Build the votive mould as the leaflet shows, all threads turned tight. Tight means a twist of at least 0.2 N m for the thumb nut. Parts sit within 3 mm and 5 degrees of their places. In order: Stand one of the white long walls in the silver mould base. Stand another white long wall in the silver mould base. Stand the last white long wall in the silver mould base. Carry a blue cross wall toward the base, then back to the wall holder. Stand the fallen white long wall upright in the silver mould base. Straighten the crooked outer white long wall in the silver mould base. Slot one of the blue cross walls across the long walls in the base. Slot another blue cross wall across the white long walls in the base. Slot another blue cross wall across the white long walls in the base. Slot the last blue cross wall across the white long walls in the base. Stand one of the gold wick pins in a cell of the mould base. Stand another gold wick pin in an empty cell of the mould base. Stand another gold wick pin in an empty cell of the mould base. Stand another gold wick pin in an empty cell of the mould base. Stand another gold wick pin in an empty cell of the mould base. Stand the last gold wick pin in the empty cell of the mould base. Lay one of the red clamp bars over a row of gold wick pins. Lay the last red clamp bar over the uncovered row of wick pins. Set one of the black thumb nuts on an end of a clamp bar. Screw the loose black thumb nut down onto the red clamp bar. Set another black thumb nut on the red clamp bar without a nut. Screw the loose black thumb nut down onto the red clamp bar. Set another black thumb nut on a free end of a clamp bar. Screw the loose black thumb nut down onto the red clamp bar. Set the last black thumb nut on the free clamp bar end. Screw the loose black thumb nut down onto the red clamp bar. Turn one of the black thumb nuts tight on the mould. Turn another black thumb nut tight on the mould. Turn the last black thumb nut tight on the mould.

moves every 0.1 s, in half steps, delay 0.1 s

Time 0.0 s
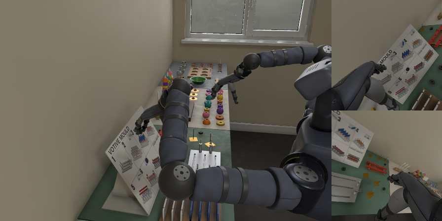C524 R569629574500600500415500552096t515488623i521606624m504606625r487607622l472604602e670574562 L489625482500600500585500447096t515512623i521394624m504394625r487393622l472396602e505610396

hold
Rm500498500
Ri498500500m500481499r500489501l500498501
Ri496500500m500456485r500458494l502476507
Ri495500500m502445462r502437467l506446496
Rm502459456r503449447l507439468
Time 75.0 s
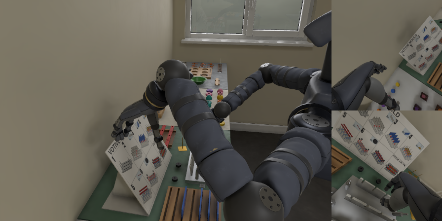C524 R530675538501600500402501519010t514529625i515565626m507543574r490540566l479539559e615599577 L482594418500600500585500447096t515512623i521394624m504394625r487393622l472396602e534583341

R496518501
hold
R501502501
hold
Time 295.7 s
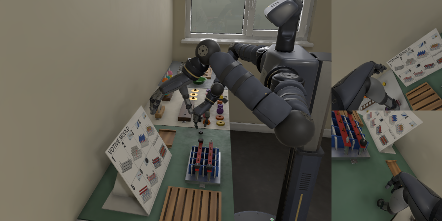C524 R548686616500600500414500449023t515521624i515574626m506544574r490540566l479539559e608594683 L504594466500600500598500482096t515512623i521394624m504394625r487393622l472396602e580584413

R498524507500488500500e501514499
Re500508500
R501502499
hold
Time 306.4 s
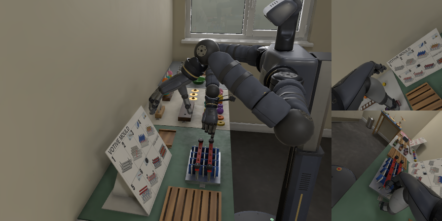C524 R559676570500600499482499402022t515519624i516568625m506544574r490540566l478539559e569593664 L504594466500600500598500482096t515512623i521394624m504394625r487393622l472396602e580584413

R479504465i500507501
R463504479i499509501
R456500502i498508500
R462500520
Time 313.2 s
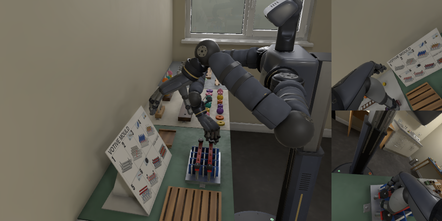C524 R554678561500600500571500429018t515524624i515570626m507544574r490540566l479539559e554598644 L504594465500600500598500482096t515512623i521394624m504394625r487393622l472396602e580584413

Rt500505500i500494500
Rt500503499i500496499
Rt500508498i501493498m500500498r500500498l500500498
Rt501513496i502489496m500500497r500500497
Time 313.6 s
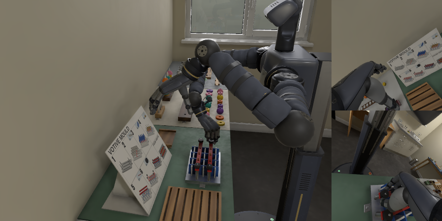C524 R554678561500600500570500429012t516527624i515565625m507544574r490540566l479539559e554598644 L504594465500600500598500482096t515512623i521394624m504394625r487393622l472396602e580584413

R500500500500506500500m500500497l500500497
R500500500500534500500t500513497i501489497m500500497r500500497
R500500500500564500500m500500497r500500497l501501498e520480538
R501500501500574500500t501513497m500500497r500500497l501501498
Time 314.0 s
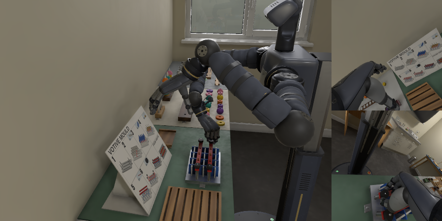C524 R554678561500600500558500418010t515529624i516564625m507544570r490540562l479540556e556596649 L504594465500600500598500482096t515512623i521394624m504394625r487393622l472396602e580584413

R500500500500570503500m500500497r500500497l500501498
R500500500501564501500e508466515
R501500499500560500500m500500497r500501497l500500498e518504524
R501500499499558499500e535546539
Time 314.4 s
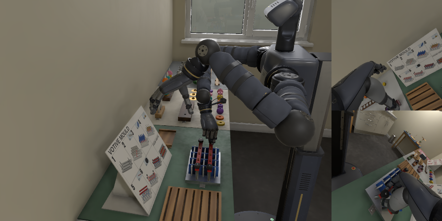C524 R554678561499600501512501401010t514529624i515564625m507544567r490540559l479541554e559592653 L504594465500600500598500482096t515512623i521394624m504394625r487393622l472396602e580584413

R501500499499562499500m500500497l500501498
R500500500500572500500
R499500499501582501500t504513497m500501498r499501499
R499500499500588503500
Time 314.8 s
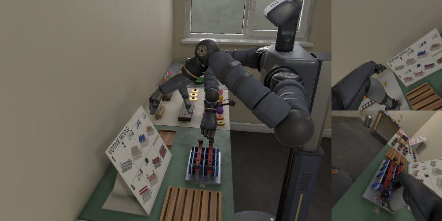C524 R554678561501600500465500406010t513529624i515564625m507544564r491541557l478542552e570610660 L504594466500600500598500482096t515512623i521394624m504394625r487393622l472396602e580584413

R497500500499588501500
R499500501500588500500i501490497r500502499l500500499
R500500500501586501500e506580447
R499500499501586501500t503511497i501491497
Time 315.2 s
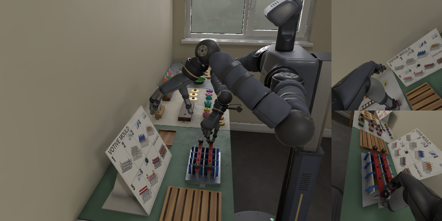C524 R554678561500600499416500445011t515529624i515564625m507545563r490543556l478542551e575628654 L504594466500600500598500482096t515512623i521394624m504394625r487393622l472396602e580584413

R499500499500586500500
R500500500501586499500e499574412
R501500499503574500500t503514496i501490497
R500500497503550500500
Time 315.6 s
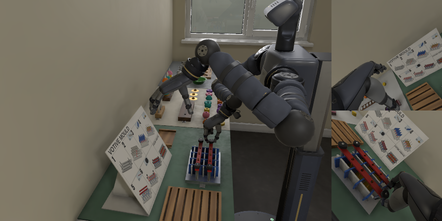C524 R554678561500600499400500503011t515528624i515564625m507545563r490543556l478542551e576643639 L504594466500600500598500482096t515512623i521394624m504394625r487393622l472396602e580584413

R501498499503532500500t504513496i502489497
R500498494501522499500e475494472
R502498493499520499500e415428474
R499500499501522499500e397400471
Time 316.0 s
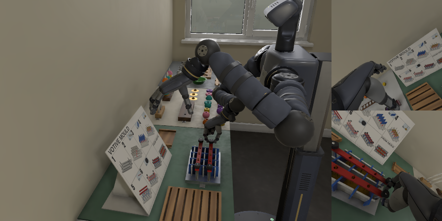C524 R554678560499600499403500526010t514530624i515565625m507545563r490543556l478542551e569640633 L504594466500600500598500482096t515512623i521394624m504394625r487393622l472396602e580584413

R499500501504522499500e423420467
R499498499503522497500e447440464
R500498500501518499500e462456472
hold
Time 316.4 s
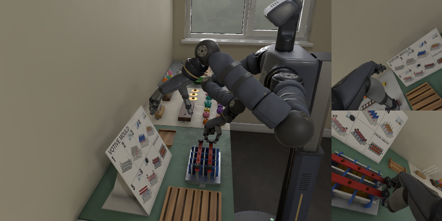C524 R554678560499600499409500540010t514529624i515564625m507545563r490543556l478542551e556626627 L504594465500600500598500482096t515512623i521394624m504394625r487393622l472396602e580584413

hold
hold
hold
Rt502506499i501494499
Rt500499500i500499500
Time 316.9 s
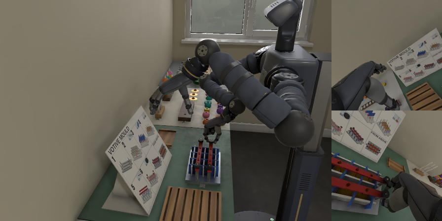C524 R554678561499600499409500542012t514528624i515565626m507545563r490543556l478542551e555625627 L504594466500600500598500482096t515512623i521394624m504394625r487393622l472396602e580584413

Rt500498500i500501500
Rt500497500i500503500
Rt500497500i500504500
hold
Rt501498500m500499505r500498504l500499504
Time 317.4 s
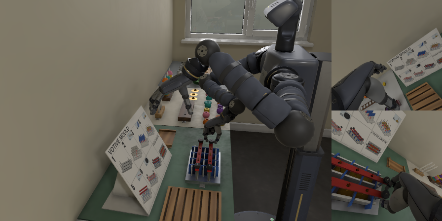C524 R554678560499600500409500542017t514525624i515569626m507545563r490543556l478542551e555625627 L504594465500600500598500482096t515512623i521394624m504394625r487393622l472396602e580584413

Rt501498500i500501500m500499506r500499503l500499503
Ri500501500m500500506r500498507l501498505
Rm499500506r500499504l500500503
Rm499500505r500500504l500500503
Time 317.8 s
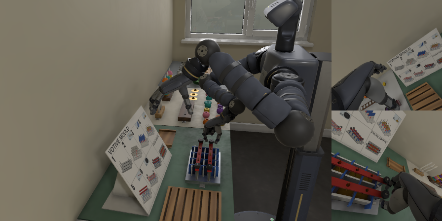C524 R554678560500600500409500542019t515523624i515570626m507544570r490541562l478540556e555625627 L504594465500600500598500482096t515512623i521394624m504394625r487393622l472396602e580584413

R500498500m500499504r500500502l500500503
R500494500m500500502r500500502l501500502
R500488500r500500502e490482495
R500476500r500500502l501500501e481466493
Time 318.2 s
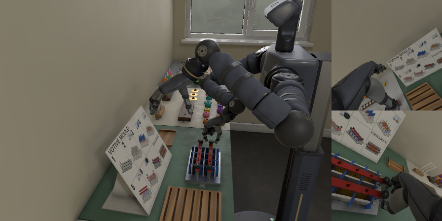C524 R554677560500600500409500542019t515523624i515571626m506543574r490541565l478540558e555624626 L504594465500600500598500482096t515512623i521394624m504394625r487393622l472396602e580584413

R500464500r500499501e474452489
R500464500r500499501l500499501e475452490
R500472500e482462492
R500482500e490478495
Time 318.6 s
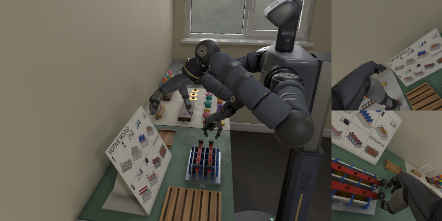C524 R554670560500600500409500542019t515523624i515571626m506543574r490540566l479539559e550615624 L504594465500600500598500482096t515512623i521394624m504394625r487393622l472396602e580584413

hold
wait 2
Rt500498501i500502500m500500501
Rt500491502i501510502m499501510
Rt500479502i502522501m498514535
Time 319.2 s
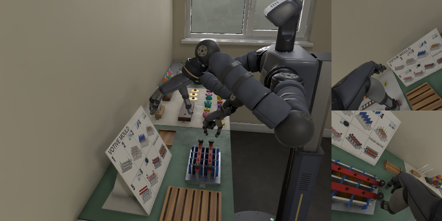C524 R554669560500600500409500542021t515522624i515572626m506543574r490540566l478539560e549614624 L504594465500600500598500482096t515512623i521394624m504394625r487393622l472396602e580584413

Rt500472499i505526499m498537547
Rt500474497i504522497m499557538
Ri506514498m502544517
Rm502526501
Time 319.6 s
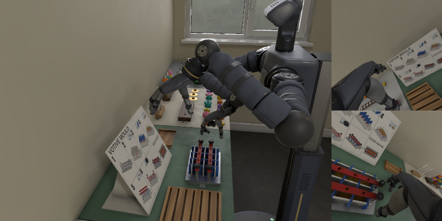C524 R554669560500600500409500542088t515492624i520602625m504588626r490540566l478539560e549614624 L504594465500600500598500482096t515512623i521394624m504394625r487393622l472396602e580584413

Rm502512499
hold
R499500499500498500500t500507501i500492500m500489500
R498498494500490500500t500511501i500488500m500488500
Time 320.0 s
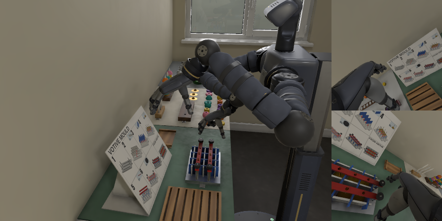C524 R554669560500600500409500542096t515488623i523604625m506606625r490540566l478539560e549614624 L504594465500600500598500482096t515512623i521394624m504394625r487393622l472396602e580584413

R494498487500478500500t500515501i500488500m500488500
R491498478500466500500t500512500i500489500m500488500
R486496469500454500500t500512500i500487500m500488500
R484496461500444500500t500513500i500488500m500488500e488450508
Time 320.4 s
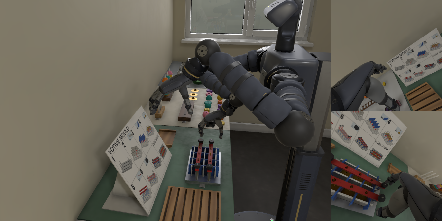C524 R552669557500600500403500524068t515505624i523588625m506587625r490540566l478539560e548609625 L504594465500600500598500482096t515512623i521394624m504394625r487393622l472396602e580584413

R481496458500438500500t500512500i500488500m500488500
R481496458500436500500t500511500i500489500m500488500
R483496459500436500500t500509500i500495500m500495500
R481496458500436500500t500502500i500496500m500496500e498456515
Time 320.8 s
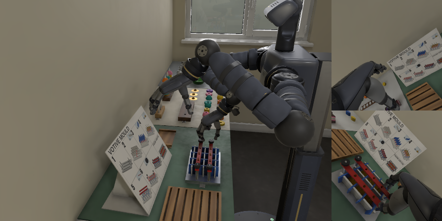C524 R548668548500600501402500479038t515519624i523572625m506572625r490540566l478539560e547599627 L504594465500600500598500482096t515512623i521394624m504394625r487393622l472396602e580584413

R481496458497436500500t500503500e499456511
R483496456497436500500i500498500e498454507
R483496456499436499500t501507499i500496499m500496499r500500498l501500498
R481498458500436500500t500501500i501500500m500499500r499500500l501500500
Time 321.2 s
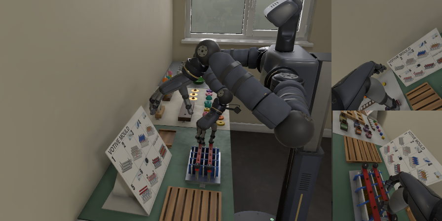C524 R545667539500600500422500437032t515523624i523570625m506570625r490540566l478539559e546589628 L504594465500600500598500482096t515512623i521394624m504394625r487393622l472396602e580584413

R481500458499436499500m500501500r500500501e495464483
R481498458499436499500r500500501l500500501e495478480 Le500500500
R483498459499440499500i500501500m500501500e494486476
R485500462499446499500e493484468
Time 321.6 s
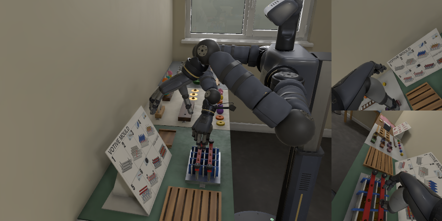C524 R541667530500600501460501409031t515524624i524570625m506570625r490540566l479539559e545583624 L504594465500600500598500482096t515512623i521394624m504394625r487393622l472396602e580584413

R484500466500450500500e493464453
R486502469499454501500e494486460
R486500469499458501500e495536486
R490502471500458500500e497580500
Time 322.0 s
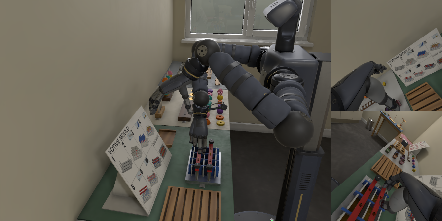C524 R537667523500600500494500400032t515523624i524570625m506570625r490540566l479539560e543583616 L504594465500600500598500482096t515512623i521394624m504394625r487393622l472396602e580584413

R488504471500450500500
R485506465500440500500
R484510458500436500500e506586438
R484516458500434500500e516590424
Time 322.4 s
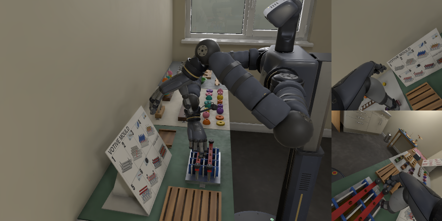C524 R534668516500600501531500405032t515523624i524570625m506570625r490540566l479539560e543601609 L504594466500600500598500482096t515512623i521394624m504394625r487393622l472396602e579584413

R489526470500438500500e520580418
R494534484499442501500e521558425
R496536496499462501500
R499534501501484501500
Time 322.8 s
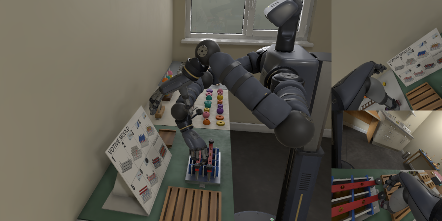C524 R532674510500600500568499427032t515523624i524570625m506570625r490540566l479539560e547614594 L504594465500600500598500482096t515512623i521394624m504394625r487393622l472396602e580584413

R500522503
hold
R500500500
hold
Rt500503500i500498500m500498500
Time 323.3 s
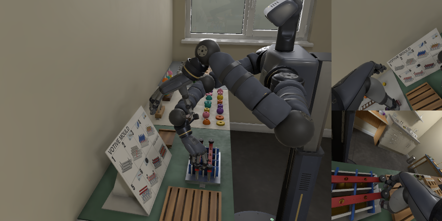C524 R532678510500600501571501429032t515523624i524570625m506570625r490540566l479539560e548616592 L504594465500600500598500482096t515512623i521394624m504394625r487393622l472396602e580584413

Rt500506500i500495500m500495500
R503500500497500500500
Rt500505500i500495500m500495500
Rt500500499i500495500m500495500
Ri500495500m500495500
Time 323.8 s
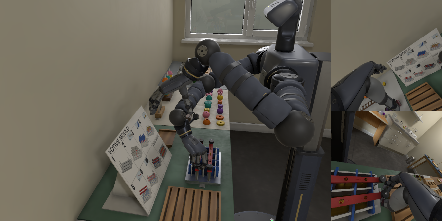C524 R532678510500600499571500429022t515528625i524565625m506565625r490540566l479539560e548616593 L504594465500600500598500482096t515512623i521394624m504394625r487393622l472396602e580584413

Rt501506498i499498499m500498499
Rt502521494i498493497m500493496r500500498l500500498
R500500503t504534487i498487495m499488493r500500497
Rt505538483i497483493m499484492r500500497l501500497
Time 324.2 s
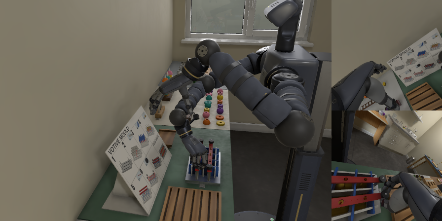C524 R532678510500600499571500429019t515529624i524563625m506563625r490540565l479539558e548616593 L504594465500600500598500482096t515512623i521394624m504394625r487393622l472396602e580584413

R501498501500514500500t505536484r500500497
R500498503500530500500r500500497l501501497
R500498506500538500500r500500497
R501498504500540500500r500500497l500500498
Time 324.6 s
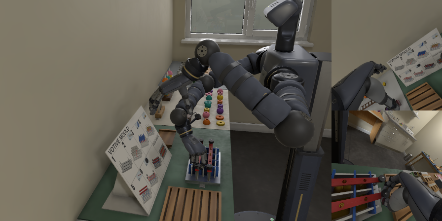C524 R532678510500600499560500420017t514531624i523563625m506563625r490540561l479540555e548617599 L504594465500600500598500482096t515512623i521394624m504394625r487393622l472396602e580584413

R500500503500540500500i498482493r500501497l500500498e504512537
R501498504500540500500
R501498504500540500500
R503500503500540500500t505534485m499482492r500501498l500501498e508516530
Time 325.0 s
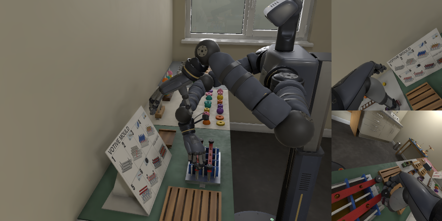C524 R532678510500600499534499406017t514532624i524563625m506564625r490541558l479540553e548618606 L504594465500600500598500482096t515512623i521394624m504394625r487393622l472396602e580584413

R503498503500540500500
R503498503500540500500
R503500503500540500500r499501499l500501499
R501498501500540500500
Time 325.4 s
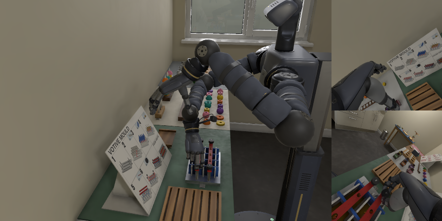C524 R532678511500600499506499400016t513532624i524563625m504563625r490541557l478541551e549620611 L504594465500600500598500482096t515512623i521394624m504394625r487393622l472396602e580584413

R501498501501528501500
hold
hold
hold
